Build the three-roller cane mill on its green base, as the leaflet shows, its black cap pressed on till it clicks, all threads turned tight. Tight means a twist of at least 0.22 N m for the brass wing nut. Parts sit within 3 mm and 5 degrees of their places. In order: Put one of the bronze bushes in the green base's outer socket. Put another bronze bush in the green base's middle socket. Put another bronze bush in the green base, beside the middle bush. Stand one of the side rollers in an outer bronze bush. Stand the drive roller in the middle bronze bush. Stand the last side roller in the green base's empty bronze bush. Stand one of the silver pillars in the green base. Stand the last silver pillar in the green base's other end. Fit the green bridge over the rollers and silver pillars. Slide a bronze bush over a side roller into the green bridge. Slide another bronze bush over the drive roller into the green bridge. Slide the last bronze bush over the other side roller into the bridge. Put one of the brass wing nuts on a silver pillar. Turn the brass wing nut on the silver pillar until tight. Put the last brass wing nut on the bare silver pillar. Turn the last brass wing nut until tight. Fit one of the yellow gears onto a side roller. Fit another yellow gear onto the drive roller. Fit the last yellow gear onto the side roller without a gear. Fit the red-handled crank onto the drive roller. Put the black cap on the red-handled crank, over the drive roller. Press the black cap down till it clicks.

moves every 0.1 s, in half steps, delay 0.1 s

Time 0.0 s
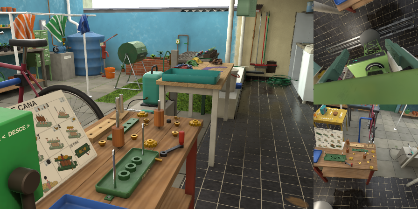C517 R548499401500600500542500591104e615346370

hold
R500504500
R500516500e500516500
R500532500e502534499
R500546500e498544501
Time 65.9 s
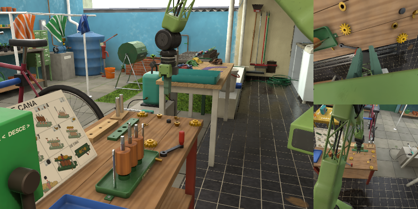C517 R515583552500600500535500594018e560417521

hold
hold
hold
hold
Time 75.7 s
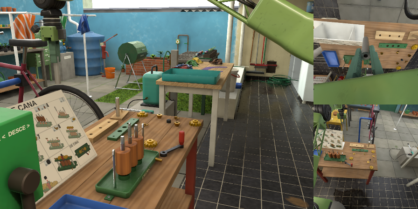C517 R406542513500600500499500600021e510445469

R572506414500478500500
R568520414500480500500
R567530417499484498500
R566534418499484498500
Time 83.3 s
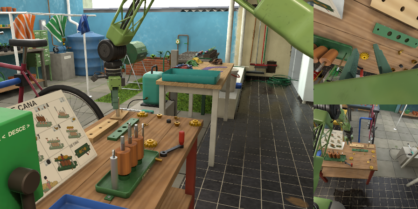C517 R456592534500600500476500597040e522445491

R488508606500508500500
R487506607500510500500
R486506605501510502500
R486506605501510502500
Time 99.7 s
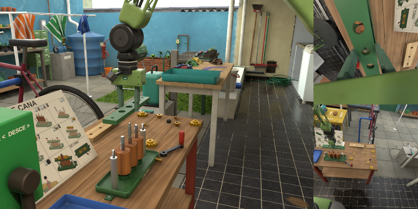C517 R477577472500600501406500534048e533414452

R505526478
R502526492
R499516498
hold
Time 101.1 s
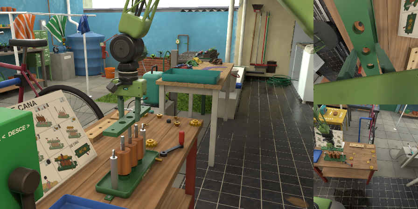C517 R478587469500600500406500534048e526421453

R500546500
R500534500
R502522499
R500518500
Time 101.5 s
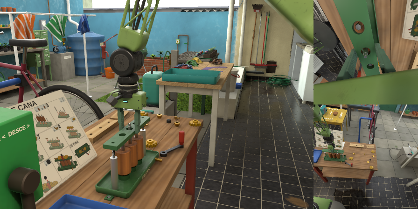C517 R478596469500600500406500534048e520427455

R500520500
R500524500
R500524500
R502518499
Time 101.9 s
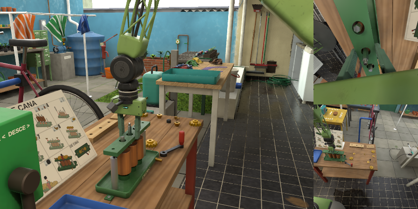C517 R477602469500600500406500534048e517431456

R502510499
hold
hold
hold
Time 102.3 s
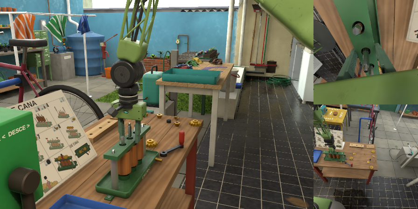C517 R478604469501600501406500533048e516432456

hold
R500500500498500501510
R500500500498500501507
hold
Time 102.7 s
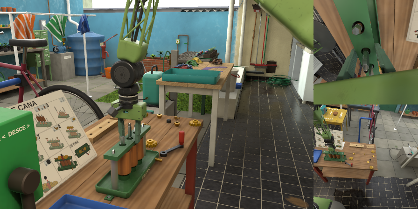C517 R478604469500600500406500534050e516432456

hold
R500498500
R500484500
R500464500
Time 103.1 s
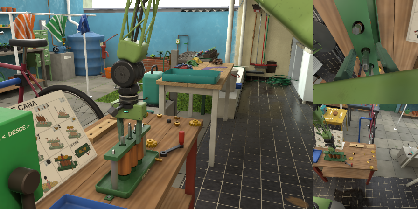C517 R478603469500600500406500534055e517431456

R500438507
R499420517500500500493
R499428534500504500500
R498452554500508500500
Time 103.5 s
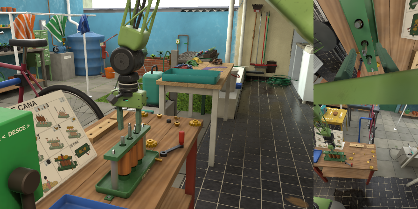C517 R477589471500600500406500534052e526421455

R496484577500512500500
R497508593500514500500
R495526601500514500500
R495536601500514500500
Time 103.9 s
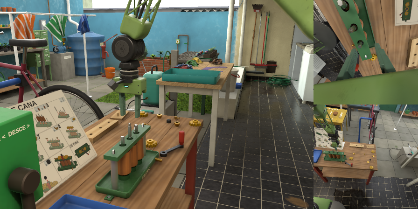C517 R477587489500600500409500542048e528424468

R497538600500514500500
R495538601502514499500
R498540602502514499500
R497540600501514502500
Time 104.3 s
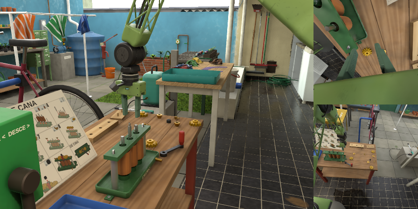C517 R476595511501600500414501552048e527434483

R497540600501516502500
R495544597501514502500
R495558587500514500500
R498572573500512500500
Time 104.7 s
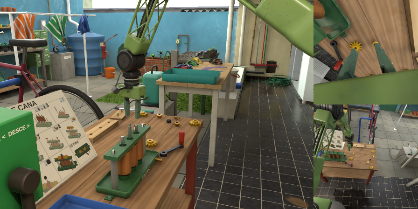C517 R475605532500600499420500561048e526446498

R498582552
R498580530503502501500
R499560513
R499536506
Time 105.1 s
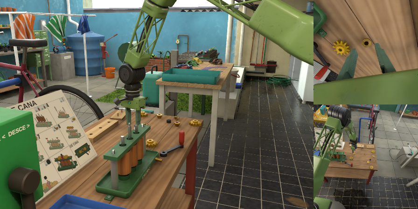C517 R474622542500600500423500564048e521460506

R502516499
hold
hold
hold
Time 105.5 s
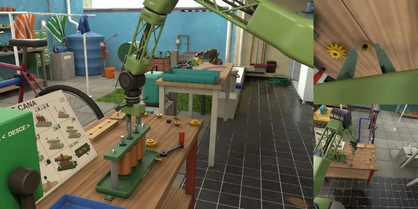C517 R474625542500600500423500564048e520461507

R500514500
R503528501
R503534501
R502528499
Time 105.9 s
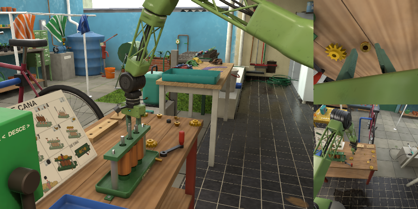C517 R475629542500600500423500564048e519465508

hold
R500504500
R500500500500500500460
R500500500500500500460
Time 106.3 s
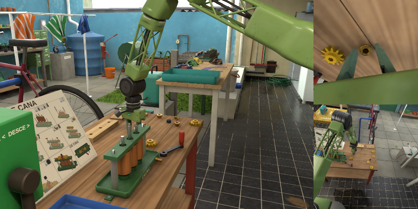C517 R475631542500600500423500564048e518466509

R500500500500500500460
R502500499500500500464
R500500500
hold
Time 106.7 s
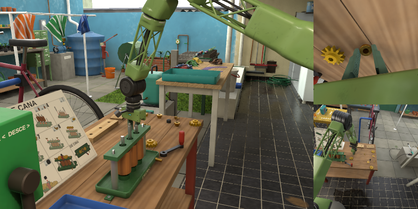C517 R475631542500600500423500564031e518466509

hold
hold
R500484500
R501464497
R499434488
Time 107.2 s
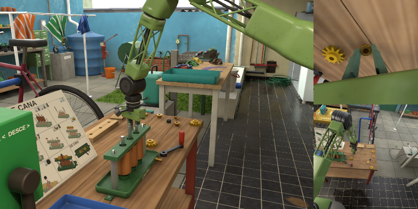C517 R475628541500600500423500564031e520463508

R500414474
R500410452500496500500
R500420431500490500500
R497434416499488498500
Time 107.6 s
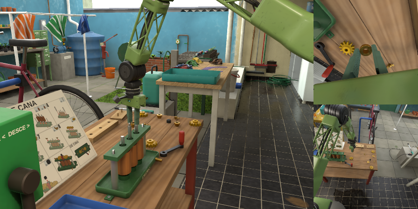C517 R475610532499600501421499562031e524447497

R497444408499488498500
R498450403500488500500
R498450403500488500500
R498450403497488499500
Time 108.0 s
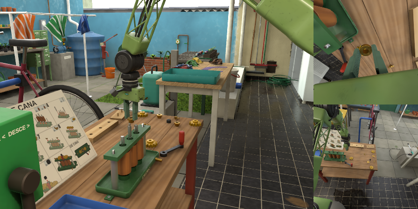C517 R474598511500600501416499554031e525435482

R496452404497488499500
R496450404500490500500
R498450403500490500500
R498450403499488498500
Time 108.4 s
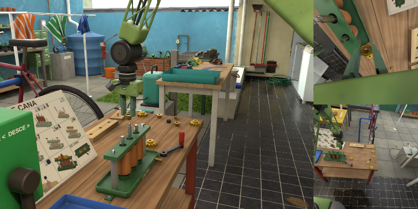C517 R474588490500600501412499547031e527424466

R496450404499488498500
R498450403500488500500
R499452405498488501500
R498466413497490499500
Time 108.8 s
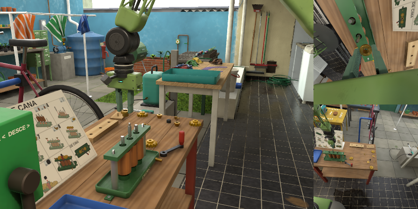C517 R474577469499600500408499539031e532415450

R496484426499490498500
R496512447
R498534465
R499542484
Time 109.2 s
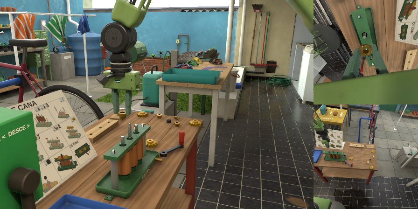C517 R473578457500600500406500535031e529415443

R500532493
R502516499
hold
hold
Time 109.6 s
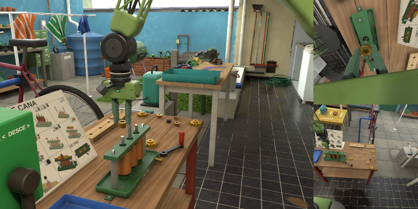C517 R473583456500600500406500535031e526418443

hold
R500500500500498500500
hold
R500500500
hold
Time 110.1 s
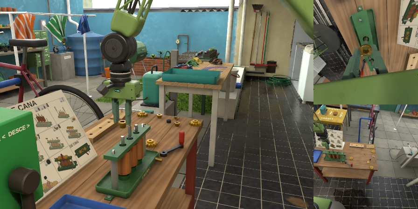C517 R473583456500600500406500534031e527418443

hold
R500512500
R497526499
R497534499
R499532498
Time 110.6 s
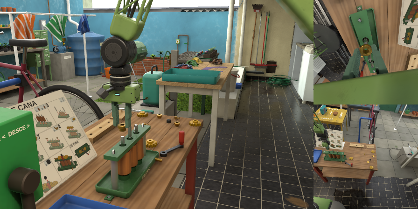C517 R473587456500600500406500534031e523421444

R500526500
R500524500
R500530500
R500538500
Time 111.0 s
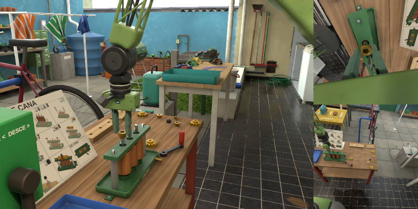C517 R473593456500600500406500534031e519425445

R500534500
R500524500
R500520500
R500518500
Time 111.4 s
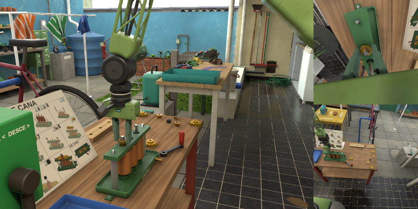C517 R473600456500600500406500534031e515430446

R500508500
hold
R500500500
hold
R500500500500500500510
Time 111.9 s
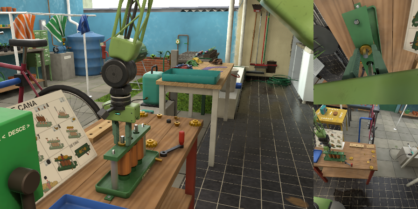C517 R473601456500600500406500534031e515430446

R500500500500500500508
hold
hold
R500498500
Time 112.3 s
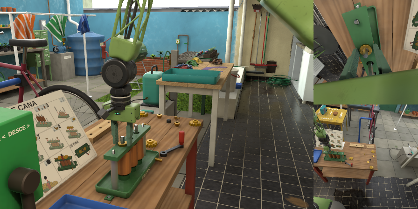C517 R473601456500600500406500534039e515430446

R500484500
R500464500
R501440502
R501428502
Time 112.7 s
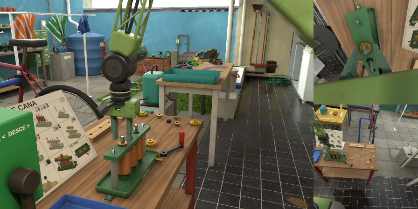C517 R473594456500600500406500534039e519425445

R500438500
R499460498
R499482498
hold
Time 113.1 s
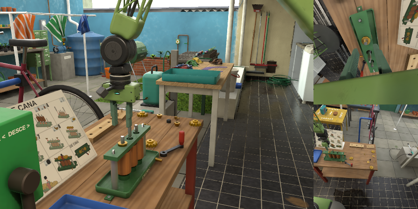C517 R473584456500600500406500534039e526419443

hold
hold
B499503496
B498512484
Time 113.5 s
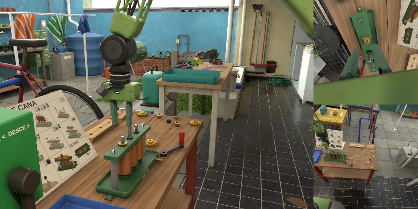C517 R473584456500600500406500534039e526419443

R500500500 B497525467
B494537451
R500500500 B491546440
B489550434
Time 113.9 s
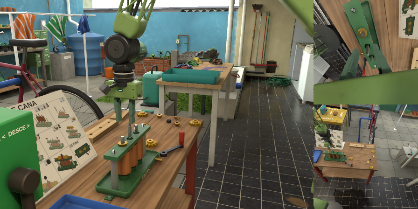C517 R477584466500600500411500546039e527419446

B487549434
B486544439
B486536449
B489525464
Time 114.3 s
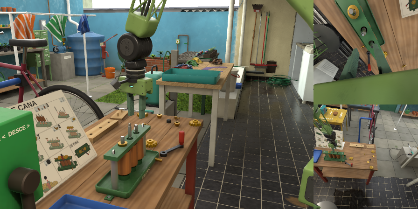C517 R486584477500600500421500562039e532419449

B494512481
hold
hold
hold
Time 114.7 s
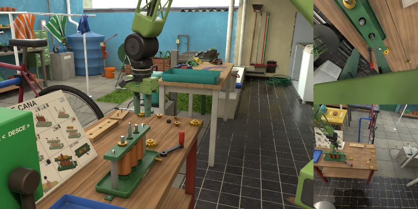C517 R488584480500600500424500564039e533419449

hold
hold
R503500508500502500509
R507502522
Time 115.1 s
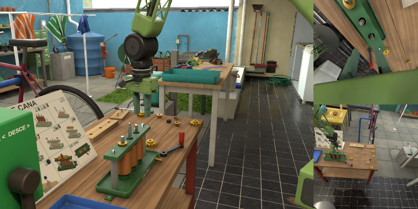C517 R488584480500600500424500565039e533419450

R518512548500506500500
R529526572500510500500
R535534589500514500500
R537536596500514500500
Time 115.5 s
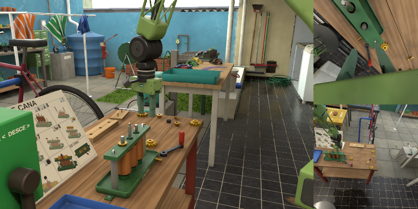C517 R494589494500600500428500570048e536423461

R536536598500514500500
R536538598500514500500
R536536598502514499500
R538536597502514499500
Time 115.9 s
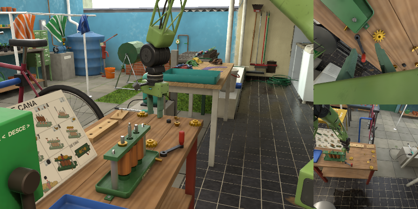C517 R501596516500600499436501577048e540432477

R538536597500514500500
R538536597501514502500
R536536598503514501500
R536536598502514499500
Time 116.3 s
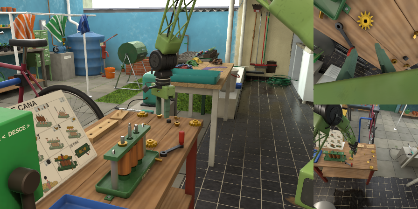C517 R509604537500600500445500583048e546441492

R536538598500514500500
R538538597501514502500
R538536597503514501500
R538536597502514499500
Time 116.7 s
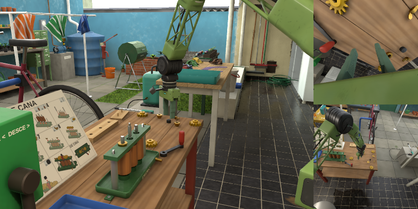C517 R517612558500600500454500589048e552452506

R536536598500514500500
R537538596500514500500
R532532584503512501500
R525528567503510501500
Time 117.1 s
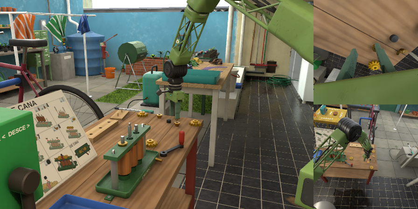C517 R525620579500600500463500593048e558464518

R516526542
R506526520500502500500
R502516506
hold
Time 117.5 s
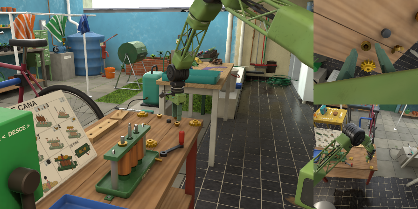C517 R527625584500600500466500594048e560471522

hold
hold
hold
hold
R500514500
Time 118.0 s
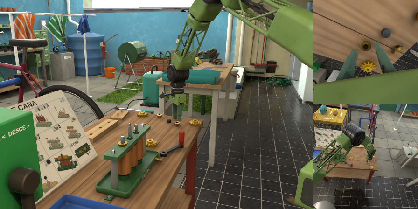C517 R527625585500600500466500594048e560470522

R503528501
R503534501
R502526499
R500516500
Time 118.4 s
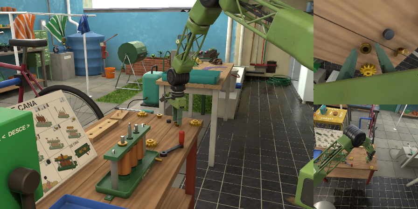C517 R528631584500600500466500594048e559475524

hold
R500500500
R500498500500500500460
R500500500500500500460
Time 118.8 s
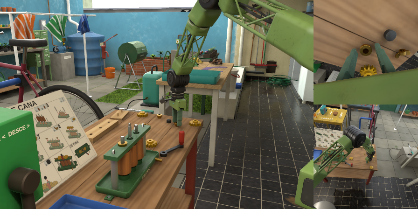C517 R528632585500600500466500594048e559475524

R500500500500500500460
R500500500500500500461
hold
hold
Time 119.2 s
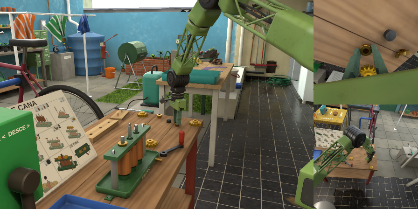C517 R528632585500600500466500594031e559475524

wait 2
R499490498
R496478491
R486470468500496500500
R475468444500492500500
R466462424500490500500
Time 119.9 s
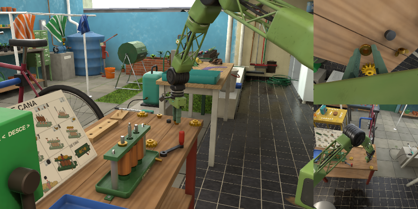C517 R526627580500600500464500593031e557469519

R462456413500488500500
R460454407499488498500
R460456407499488498500
R460454407498488501500
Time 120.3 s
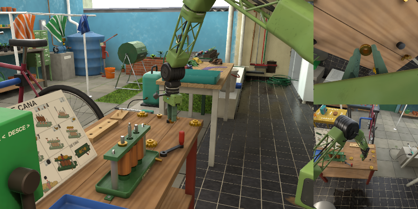C517 R517618561500600500456500590031e550455507

R460454407498488501500
R460456407499488498500
R459456405499488498500
R460454407498488501500
